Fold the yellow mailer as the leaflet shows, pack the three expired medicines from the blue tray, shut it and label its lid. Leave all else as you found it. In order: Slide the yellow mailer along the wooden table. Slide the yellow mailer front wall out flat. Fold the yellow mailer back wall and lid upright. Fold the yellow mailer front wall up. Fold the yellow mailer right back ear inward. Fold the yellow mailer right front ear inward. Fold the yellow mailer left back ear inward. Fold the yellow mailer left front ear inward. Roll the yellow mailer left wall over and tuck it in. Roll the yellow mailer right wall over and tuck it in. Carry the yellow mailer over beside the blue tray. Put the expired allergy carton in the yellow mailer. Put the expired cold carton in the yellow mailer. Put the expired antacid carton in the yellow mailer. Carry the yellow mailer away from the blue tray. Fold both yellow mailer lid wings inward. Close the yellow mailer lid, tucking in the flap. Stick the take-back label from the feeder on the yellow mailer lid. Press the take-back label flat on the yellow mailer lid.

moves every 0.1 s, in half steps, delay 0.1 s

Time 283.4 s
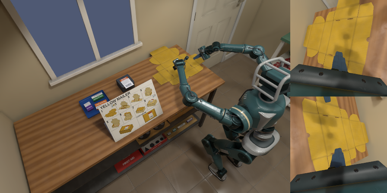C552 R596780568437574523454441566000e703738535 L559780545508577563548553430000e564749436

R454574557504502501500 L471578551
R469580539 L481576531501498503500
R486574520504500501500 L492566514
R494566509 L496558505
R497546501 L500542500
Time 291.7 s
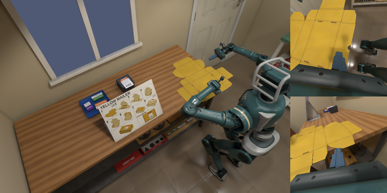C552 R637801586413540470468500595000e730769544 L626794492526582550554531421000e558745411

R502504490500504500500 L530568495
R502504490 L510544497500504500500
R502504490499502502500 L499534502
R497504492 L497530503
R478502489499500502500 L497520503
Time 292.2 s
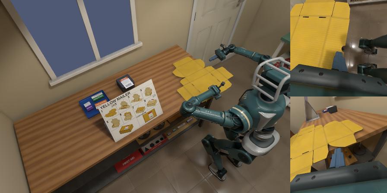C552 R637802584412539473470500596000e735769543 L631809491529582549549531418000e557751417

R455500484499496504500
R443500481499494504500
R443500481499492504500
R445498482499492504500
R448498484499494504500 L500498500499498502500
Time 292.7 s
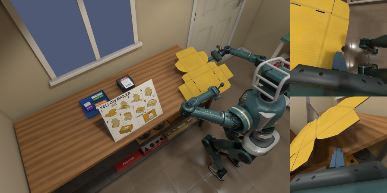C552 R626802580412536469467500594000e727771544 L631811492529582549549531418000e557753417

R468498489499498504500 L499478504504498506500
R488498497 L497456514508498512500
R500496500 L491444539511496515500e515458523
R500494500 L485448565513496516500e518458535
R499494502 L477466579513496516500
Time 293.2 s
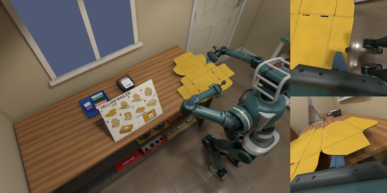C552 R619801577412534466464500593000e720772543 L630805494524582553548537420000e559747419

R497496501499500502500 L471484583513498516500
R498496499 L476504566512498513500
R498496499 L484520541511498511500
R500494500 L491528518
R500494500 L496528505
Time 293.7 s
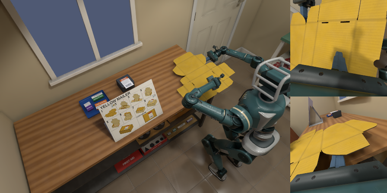C552 R618800578412533466464500593000e720772543 L624801514510577563543554427000e562746429

L500530500
R497496501499500502500 L501530498e501512507
R497496501 L503526497e500506504
hold
hold
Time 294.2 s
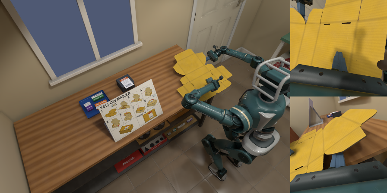C552 R618799577412533466464500593000e719772543 L623805515509575565543556429000e562749430

hold
R490488498501496498513
R485478494501492498523
R491462486501490498500
R503450477500488496526e497464503 L503518497
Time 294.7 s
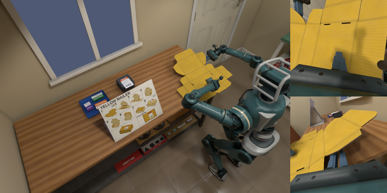C552 R617797577413533464462500593011e717771543 L623805515509575565543556429000e562749430

R508450469500484494500
R512458464499482493522
R514470460495478491500
R513478456494476489520
R513486451496472490500
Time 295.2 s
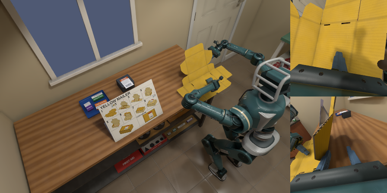C552 R620785570421537452449503586051e716763543 L623806515509575565543556429000e562749430

R511492446496470490514
R498498439498476488500
R485506434504484491507
R485522440508498497500
R490538451510512502505
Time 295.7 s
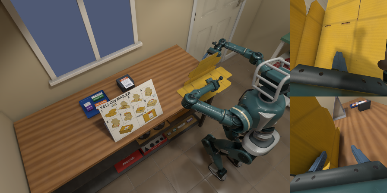C552 R621783556437543436432509573081e713760543 L623806515509576565543556429000e562749430

R501548470512520503500e573500506
R510550487511524504500
R513544494509520504500
R512536496504514501500
R506524500
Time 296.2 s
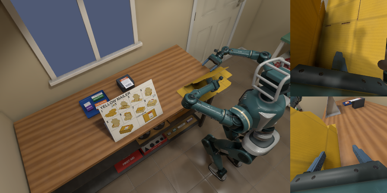C552 R621793548426547451445500583086e730761544 L623806515509576565543556429000e562749431

R501510503501500498497
R493482506497486497500
R488454513493476495486
R493442529487476495500
R500446548486482499487
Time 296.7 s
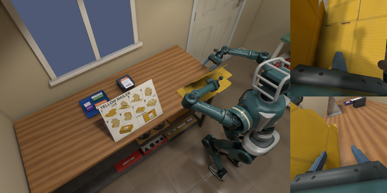C552 R621791549430546446440504580073e726761544 L623806515509576565543556429000e562749431

R506468565488496504500
R508486572495512507485
R502502565500522511500
R491508555506526513484
R489514543505524509500
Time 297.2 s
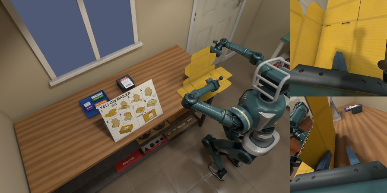C552 R621783565428539443441507580047e714761543 L623806515509576565543556429000e562749431

R493518534502518505488
R497522529502514505500
R498524527503514503491
R499526523501512503500
R508528523500512500500 L501508496
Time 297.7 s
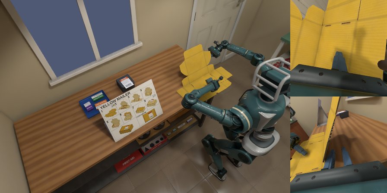C552 R620788574417536458455501589018e718765544 L623806515509576565543556429000e562749431

R541528532495510491500 L497488492495500496500
R574526536486510481496 L491468484492498493513
R572516531478512478500 L488464480492500493500
R550510520477512478500e519482501 L491478475491500494527
R530508512475514481500 L490488470491500494500
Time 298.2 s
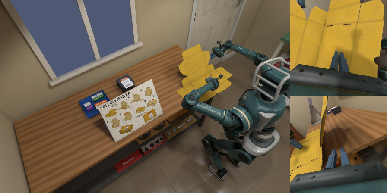C552 R632794582417541463466513593014e725766544 L622801512512578561545551427009e561746426

R517502505472518484500 L493492465491500494523
R513504501472518484500 L497492460491500494500
R513500499471518486500 L499494454491500494520
R512500496473518487500 L499496448491502494500
R513500494473518487500 L500498442492502493520
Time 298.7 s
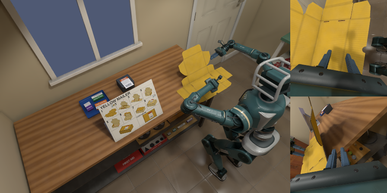C552 R637795584418545465483539591014e730763544 L620798503516581556548543423046e559745417

R513502494471520486500 L502498436492500493500
R514502493472520484486 L503500439491500494500e498500452
R513500490471518486500e524480494 L502500462
R513500488471518486500e520482497 L501502486496500499500
R513502488473518487500 L501502498
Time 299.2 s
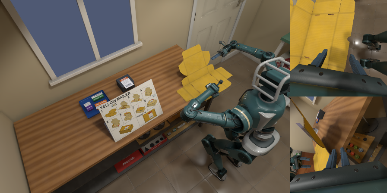C552 R641796581418547468508565576014e736760543 L620798487521584550549535420070e557746404

R514502486474518485500
R513502484472518484500
R511500483471518486500
R512502481471518486500
R512500481473518487500
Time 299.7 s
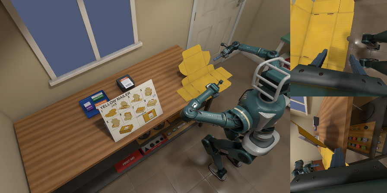C552 R645796577419550470529579553000e743757542 L621798487521585549549534420070e557746404

R510500480475518488500
R509502482477516489500
R508502486484510491500
R505500493491504494500
hold
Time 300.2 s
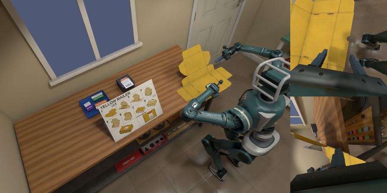C552 R648796573420552471544585529000e748754540 L621798487521585549549534420070e557746405

R500500500500500500500
hold
hold
L516526515504502506500
L531550530506504513500
L529552540511504515500
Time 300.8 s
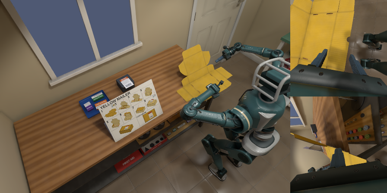C552 R648796572420553471545585528000e748754540 L622800488520584550548536420070e557746407

L515542543517502516496
L505532541522502515500
L500522537522502515487
L500506522513502510500
L500494506505500504481e502490505
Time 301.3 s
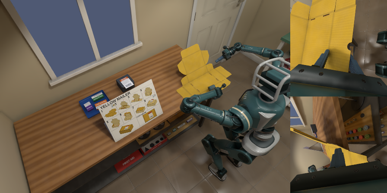C552 R648796572420553471545585528000e748754540 L626811499509578562539554426058e559751424

L500490500
L501488496498500499490
L501486498496500499490
L500484500496500500490
L499486502497500501490
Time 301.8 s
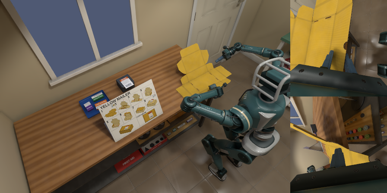C552 R648796572420553471545585528000e748754540 L626808499508576564538557427033e560748424

L499488504498500499490
L496488505500500500490
R499500502 L495490507501498498490
R494500509 L494494510494494487491
R489500517500498500500 L489496517487492478492
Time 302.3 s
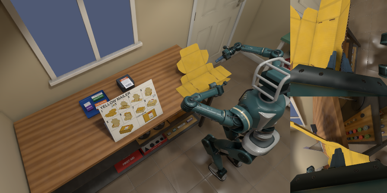C552 R648796573420553471545585528000e748754540 L625803501507576565540558429013e560746423

R487502521 L488500519477494476494
R487502521500498500500 L488508519468498478500
R487502523500498500500 L487514521465498480500
R485502522500496500500 L483516526464498477500
R485502522 L483516527464498477500
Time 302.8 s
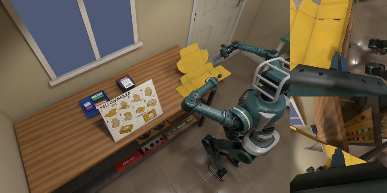C552 R645796578421553469545585529000e741755542 L622801506520585549552533421004e560745423

R487500521 L482512529466500478500
R490500520500498500500 L482508529469500481500
R489500517 L483508527473498483500
R493502512 L488506519481498488500
R495502507 L494506510490500494500
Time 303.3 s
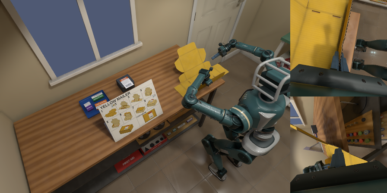C552 R641796583421553468544585530000e733757543 L618801513536590526556502417003e562749431

hold
hold
R500500500
hold
R497504503496500499500
R479528515488506493500
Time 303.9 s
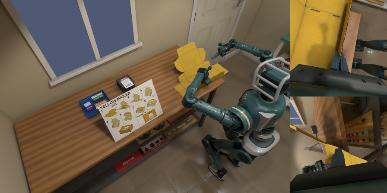C552 R641796584421553468544585530000e732757544 L618801514537590524556499417003e563750433

R460550525479512487500
R449548514475514486500
R446530496479514487500
R451506472485508494500
R460488454494500500500e509474499
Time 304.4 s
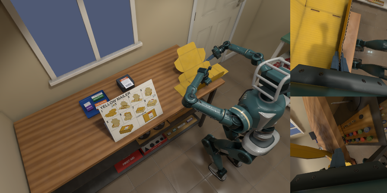C552 R631805586423555466554583511000e715763543 L618801514537590523556499417003e563750433

R487474447
R511470446503504499500
R517476442510510496500
R504486435517514494500
R485496434520516493500
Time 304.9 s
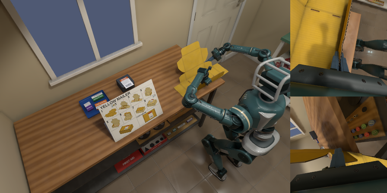C552 R628799573423556470556582509000e728752543 L618801514537590523556499417003e563750433

R468500440517514494500
R453510451514512497500
R443520464509510499500
R447526477504506500500
R456526491502502501500
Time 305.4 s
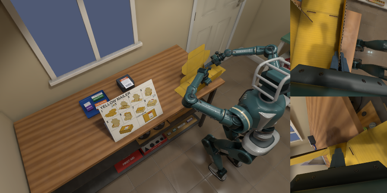C552 R620800559422561490560579513000e730741540 L617802514536590524557499418005e563750433

R476516501
R495506496502500501500
R528502472508496501500
R560504453516494502500
R581502459523494503500
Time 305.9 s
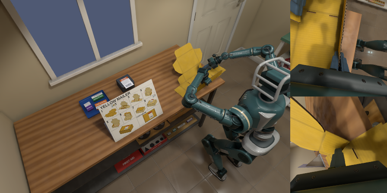C552 R617803555421561492560579516000e727741540 L617802514537590524557499418005e563750433

R593498477525494501500
R600494497523492501500
R603492511520494499500
R603492517510494496500
R600490514502494494500e608546468
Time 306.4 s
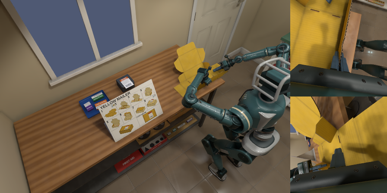C552 R642802550420561500557574535000e751735534 L618802514537590524556499417003e563750433

R592494490500496494500e605558462
R581498459499496491500e592560459
R544504433498494488500e553544474
R508512426496492483500e509520499
R469518442494486478500e453484531
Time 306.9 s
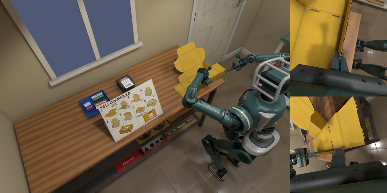C552 R663800543424565496559571539000e775748525 L618802514537590524556499417003e563750433

R445520471494484476500e414468549
R442516511495488481500e417482546
R450506540496492490500
R447502546496492490500
R439500534495492485500
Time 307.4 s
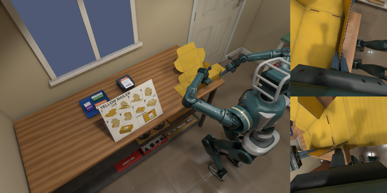C552 R651804539438577485566562543000e758744535 L618802514536590524556499417004e563750433

R432500507496492483500
R433500484496492483500
R445500461496492483500
R459500447495492485500
R480500447496494490500
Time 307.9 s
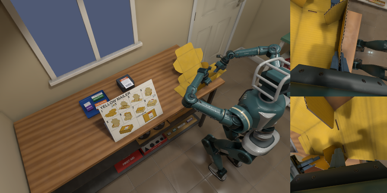C552 R635804539452585477571553546000e734740540 L617802514536590524557499418004e563750433

R496502455497496492500
R502502473
R500496496501500498500
R490478524510502491500e477472489
R483456549522504483514e456448476
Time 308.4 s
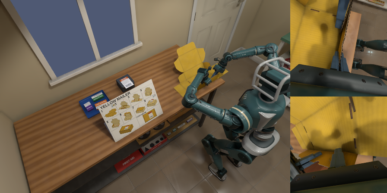C552 R633804530459587474573549547000e728737539 L618802514537590524556499417003e563750433

R488432551525504480500
R499418545525504480529
R506418543524502482500
R505430547521502480524
R491462561509502478500
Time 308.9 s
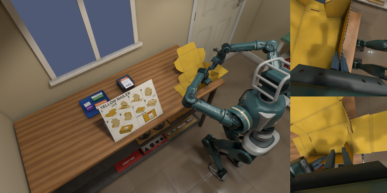C552 R631786542474596495581525553026e719723532 L618802514537590524556499417003e563750433

R477494575500500474515
R472514575494498476500
R473518567496498483500
R478518556496498488500
R485514537497500492500
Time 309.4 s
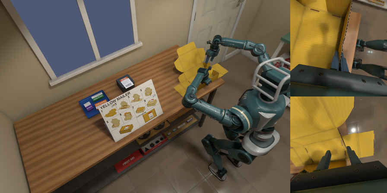C552 R626782561494600496584507554050e697730529 L618802514537590524556499417003e563750433

R492510520
hold
hold
hold
R512514503498498495500
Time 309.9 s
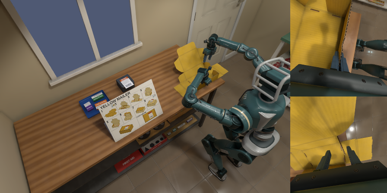C552 R624784566498600495584505554050e688736527 L618802514537590524556499417003e563750433

R523528501496498490497
R522538498492498488500
R517538496492498488492
R509536495495498491500
R502532494497500497491
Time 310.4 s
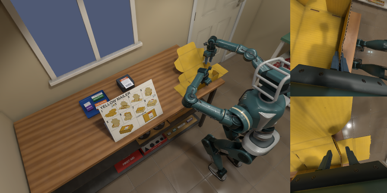C552 R628791565506599490583501555040e687740528 L618802514537590524556499417003e563750433

R499530493499500497500
R495528491499500497484
R490520492
R491512494
R495506496
